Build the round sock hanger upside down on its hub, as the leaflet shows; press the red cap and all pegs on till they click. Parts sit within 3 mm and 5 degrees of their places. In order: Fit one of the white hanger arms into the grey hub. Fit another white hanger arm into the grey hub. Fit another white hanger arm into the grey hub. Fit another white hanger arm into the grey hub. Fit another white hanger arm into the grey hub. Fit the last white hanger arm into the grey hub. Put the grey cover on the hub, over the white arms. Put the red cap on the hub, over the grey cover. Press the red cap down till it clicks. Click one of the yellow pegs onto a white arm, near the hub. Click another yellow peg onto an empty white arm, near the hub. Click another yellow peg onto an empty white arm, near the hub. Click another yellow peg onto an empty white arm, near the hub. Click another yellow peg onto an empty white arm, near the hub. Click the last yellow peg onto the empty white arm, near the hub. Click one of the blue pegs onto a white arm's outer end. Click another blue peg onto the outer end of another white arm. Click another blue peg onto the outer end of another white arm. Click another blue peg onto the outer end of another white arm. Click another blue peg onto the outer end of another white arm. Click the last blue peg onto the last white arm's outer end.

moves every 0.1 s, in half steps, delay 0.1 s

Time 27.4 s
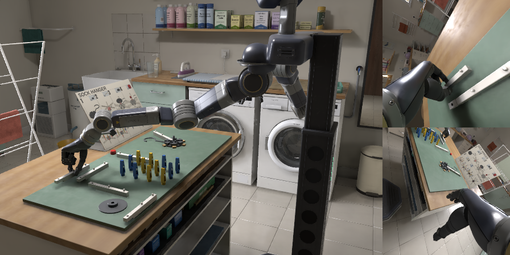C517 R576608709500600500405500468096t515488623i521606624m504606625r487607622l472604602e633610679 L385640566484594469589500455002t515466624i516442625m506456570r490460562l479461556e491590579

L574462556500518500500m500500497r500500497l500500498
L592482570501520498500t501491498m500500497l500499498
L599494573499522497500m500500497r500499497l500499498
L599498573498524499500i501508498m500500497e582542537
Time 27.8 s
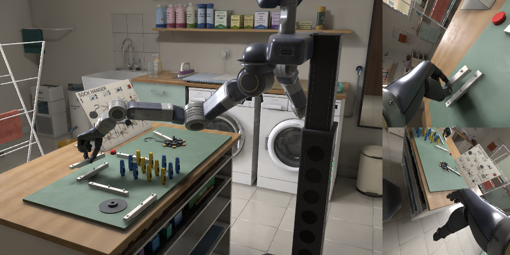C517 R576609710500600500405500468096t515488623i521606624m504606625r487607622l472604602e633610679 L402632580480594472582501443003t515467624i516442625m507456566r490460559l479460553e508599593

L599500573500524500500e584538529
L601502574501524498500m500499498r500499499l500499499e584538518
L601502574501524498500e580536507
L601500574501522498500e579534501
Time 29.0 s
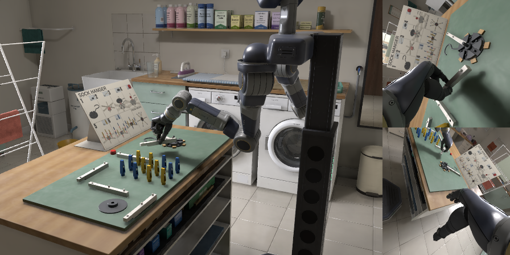C517 R576609710500600500405500468096t515488623i521606624m504606625r487607622l472604602e633610679 L464632629468594486543501410003t515466624i516442626m507455563r490458556l478459551e553618589

L599500573500524500500e533506481
L597498573501524498500e529502488
L594500571501522498500e524500493
L589502566501520498500e522498493
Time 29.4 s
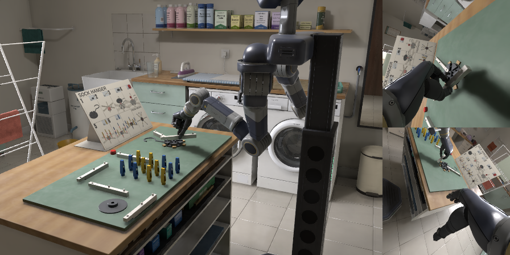C517 R576609710500600500405500468096t515488623i521606624m504606625r487607622l472604602e633610679 L486632646466594492526501404003t515466624i516442626m507455563r490458556l478459551e561620584

L572514552501518498500e515500492
L551524536500512500500
L526526519500506500500
L509520505
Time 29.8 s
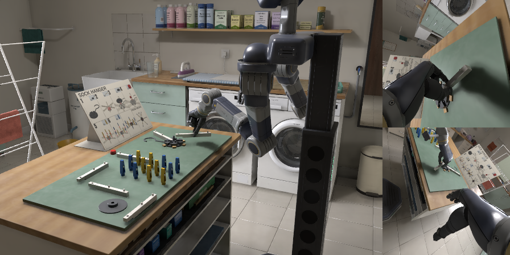C517 R576609710500600500405500468096t515488623i521606624m504606625r487607622l472604602e633610679 L502635659466594496514501401003t515466624i516442626m507455563r490458556l478459551e565620582

L501512498
hold
hold
hold
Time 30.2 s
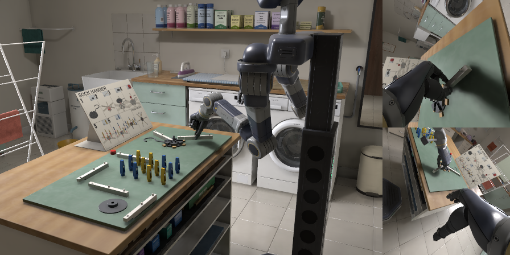C517 R576609710500600500405500468096t515488623i521606624m504606625r487607622l472604602e633610679 L503639659466594496513501401003t515466624i516442626m507455563r490458556l478459551e565621581

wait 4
L500504496500502500500
L498508495
L498510495
L500510496500502500500
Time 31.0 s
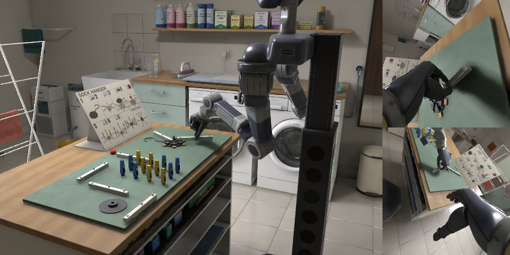C517 R576609710500600500405500468096t515488623i521606624m504606625r487607622l472604602e633610679 L502640659466594497512501401003t515466624i516442626m507455563r490458556l478459551e564621580

L502506496502510501500
L500502496502518501500
L500500496500522500500
L500500496500520500500
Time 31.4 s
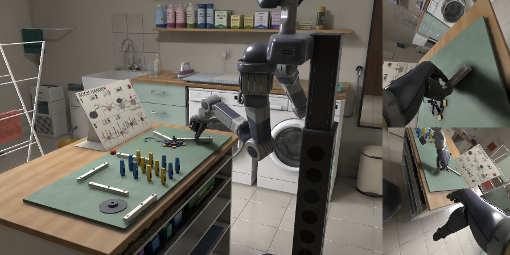C517 R576609710500600500405500468096t515488623i521606624m504606625r487607622l472604602e633610679 L502641659465594500503501400003t515466624i516442626m507455563r490458556l478459551e563622578

L501502498500506500500
L501502498501492498500t499492498r500499500
L503504499501488498500
L501508498500488500500
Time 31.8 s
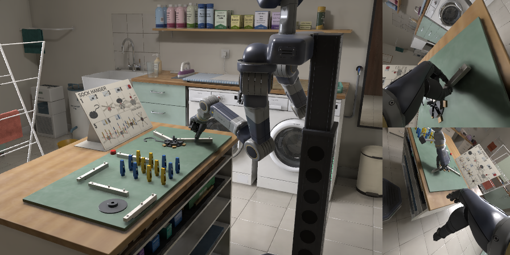C517 R576609710500600500405500468096t515488623i521606624m504606625r487607622l472604602e633610679 L502642659466594501502501400003t515466625i516441626m507455563r490457556l478459551e562623578

L501508498499492502500
L501506498
hold
hold
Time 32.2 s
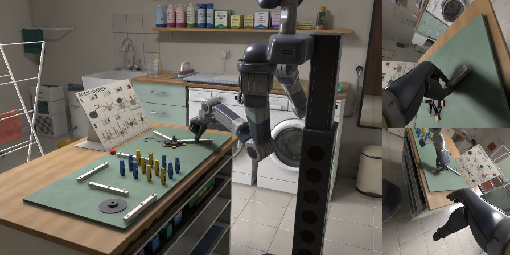C517 R576609710500600500405500468096t515488623i521606624m504606625r487607622l472604602e633610679 L502643659465594499505501400003t515466625i516442626m507455563r490457556l478459551e563623577

Lt500494498i501507498
L501502498t500498499i500502499
L501500498t500501500i500499500
L500496496
L497484494501500498500t500502500i500498500e505494512
L491470491t500503500i499497500
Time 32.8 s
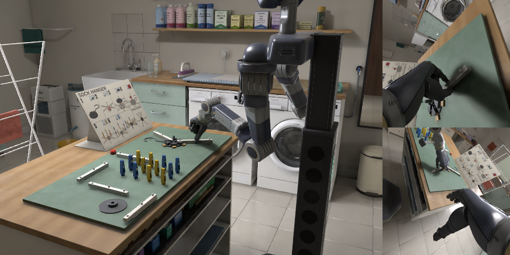C517 R576609710500600500405500468096t515488623i521606624m504606625r487607622l472604602e633610679 L502642658466594499505501400006t515468625i516440626m507455563r490457556l478459551e563622578

L475452480500506496500t500507500i499492500m500500502r500501502l500501501
L450440462499512493500t500505500i499493500m500503504r500502504l500501504
L426452444501516489500i500496500m500500505r500501503l500501503
L409474433499520488500m500502505r500501506l501501505e441474559
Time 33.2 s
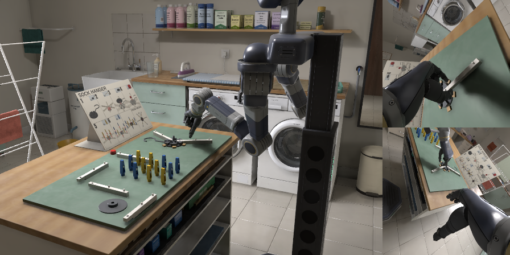C517 R576609710500600500405499468096t515488623i521606624m504606625r487607622l472604602e633610679 L492632651471596502497501400014t514474625i515433626m507457566r490459559l478460554e558619587

L401490427499522486500m500500507l501501504e423468559
L399496426497522485500t501500500r500501505l501501504e404462548
L397498425496522486500m499499504r500500502e391458535
L397498425496522486500r500500502l500500502e380456520
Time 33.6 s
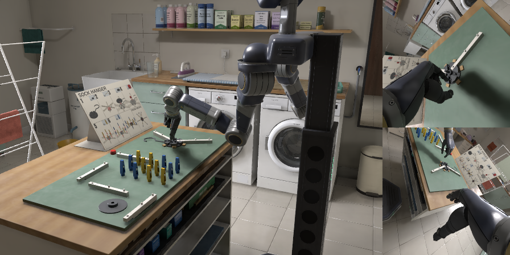C517 R576609710500600500405500468096t515488623i521606624m504606625r487607622l472604602e633610679 L470631636482598504481500402014t515474625i515433626m507457573r490460565l479461559e538611597

L399498426496522486500e376452504
L399498426496522486500m500500501e373446487
L399498426496522486500e374438469
L403500427495520488500
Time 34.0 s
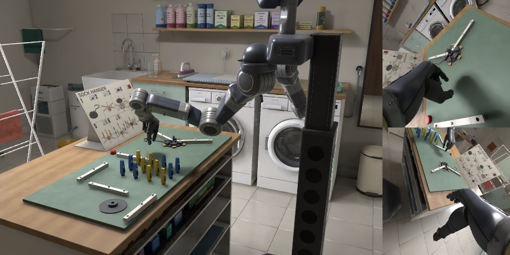C517 R576609710500600500405500468096t515488623i521606624m504606625r487607622l472604602e633610679 L448631620494600503464501407014t515474625i515433626m506457574r490459566l478461560e510599595

L419508439496516491500
L440518454497512494500
L469522474497508496500
L489520487
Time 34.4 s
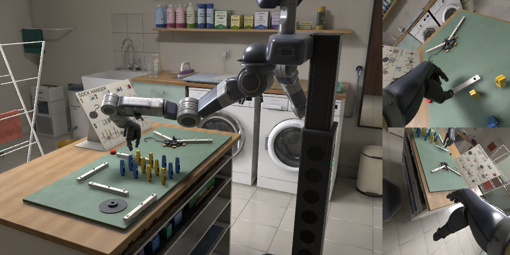C517 R576608709500600500405500468096t515488623i521606624m504606625r487607622l472604602e633610679 L434634610500600500454501411014t515474625i515433626m506457574r490459566l478461560e493589584

hold
L501502498
hold
hold
L503506499
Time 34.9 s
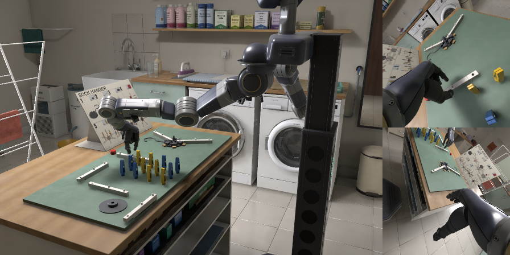C517 R576609710500600500405500468096t515488623i521606624m504606625r487607622l472604602e633610679 L434636609500600500454500411014t515474625i515433626m506457574r490459566l478461560e493589584

L503514499
L503526499
L501534498t500495500i500506500
L501528498t500494500i500507500
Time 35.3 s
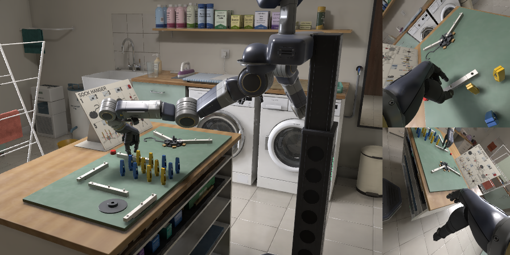C517 R576609710500600500405500468096t515488623i521606624m504606625r487607622l472604602e633610679 L434639610500600500454500411014t515474625i515433626m506457574r490459566l478461560e493590583

L501518498i501508500
Lt500495500i501508500
L504502497t500495500i501507500
Lt500499500i500504499
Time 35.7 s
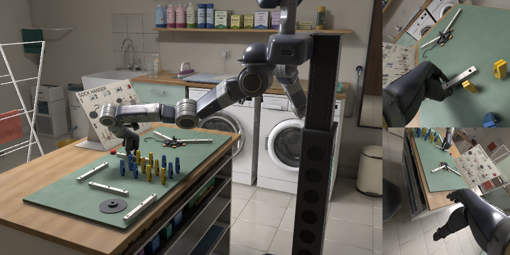C517 R576609710500600500405500468096t515488623i521606624m504606625r487607622l472604602e633610679 L434644610500600500454500411004t515468625i516441627m506457574r490459566l478461560e493591582

Lt500495498i501507497m500500499r500500499l501500499
Lt501490496i502511495m500500497r500500497l501500497
Lt501487495i502512495
L501496498t501488496i502511496m500500497r500500497l501500497
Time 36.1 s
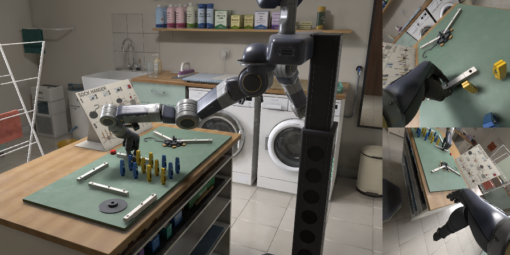C517 R576609710500600500405500468096t515488623i521606624m504606625r487607622l472604602e633610679 L434644610500600500454500411003t515468624i516443626m506457573r490459565l479461559e493591582

L502486501t501490497i501510497m500500497r500500497l501500497
L503472506500498500500m500500497
L512458524500492500500t501491498i501510497m500500497r500500497l500500498
L518450546500486500500i502509497m500500497r500499497l500500498
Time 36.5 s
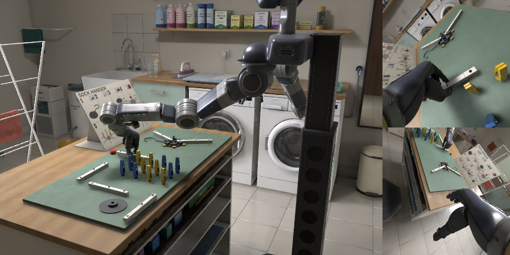C517 R576609710500600500405500468096t515488623i521606624m504606625r487607622l472604602e633610679 L434641610500600500455500411003t515467624i516443626m506456569r490460561l479461555e493590583

L528462574500478500500m500500497l500500498
L534478593500472500500m500500497r500499497l500499498e553508558
L537492604500468500500m500500497
L538496607502466501500r500499498l500499499
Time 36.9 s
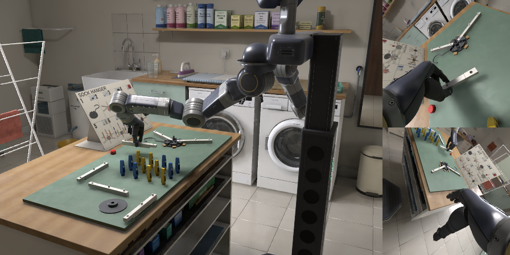C517 R576608710500600500405500468096t515488623i521606624m504606625r487607622l472604602e633610679 L439633626500600500470500405003t515468624i517443626m506456566r490459558l479460553e502592594

L539500600502468501500m500499498l500499499
L535502591502472501500
L526514571502478501500
L518524546502484501500
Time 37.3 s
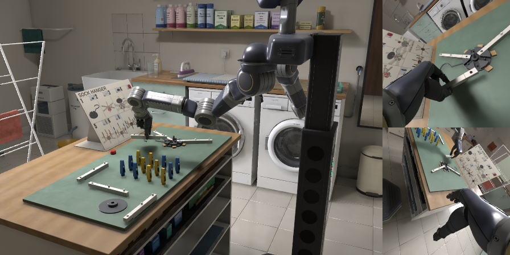C517 R576609710500600500405500468096t515488623i521606624m504606625r487607622l472604602e633610679 L447633649500600500493500400003t515467624i517443626m506455563r490458556l478459551e514594603

L509526521
L503520506500498500500
L501510498
hold
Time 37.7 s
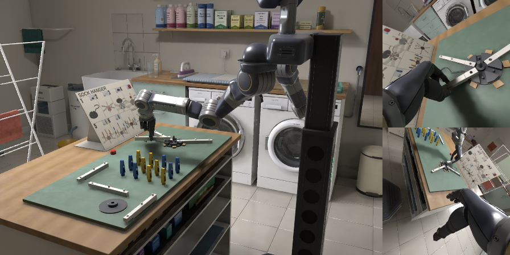C517 R576609710500600500405500468096t515488623i521606624m504606625r487607622l472604602e633610679 L450639656500600500501500400004t515467624i517443626m506455563r490458556l478459551e517596603

L502498496502500501500
hold
hold
Lt502491497i500508497r499499499l500499500
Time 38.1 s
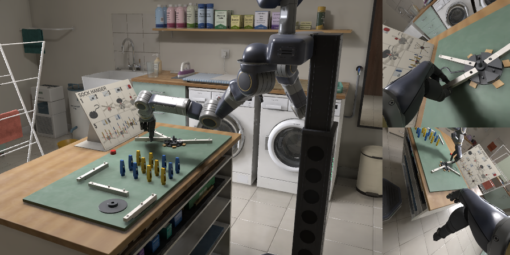C517 R576609710500600500405500468096t515488623i521606624m504606625r487607622l472604602e633610679 L450639656499600501501501400004t515467624i517443626m506455563r490458556l478459551e518597603

hold
hold
hold
hold
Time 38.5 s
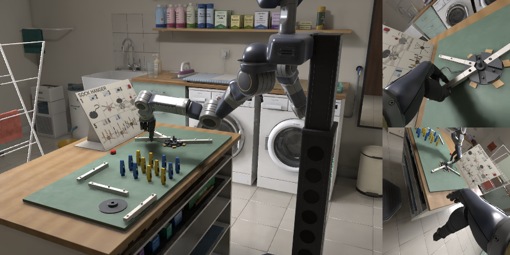C517 R576609710500600500405500468096t515488623i521606624m504606625r487607622l472604602e633610679 L450639656499600501501501400003t516467624i516443626m506455563r489457556l478458551e518597603

L499498497
hold
L500498496
hold
hold
